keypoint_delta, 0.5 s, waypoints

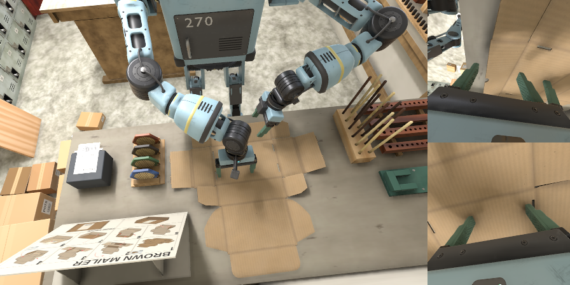R 49 824 314, 2 99 -14, -99 0 -13, 106. L 139 787 487, -34 94 -8, 12 -4 -99, 80. Base. Camera 840, -3 89 46, 100 4 0

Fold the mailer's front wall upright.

R500513501503501504494499500 L500505503504498494503503494 B500500500
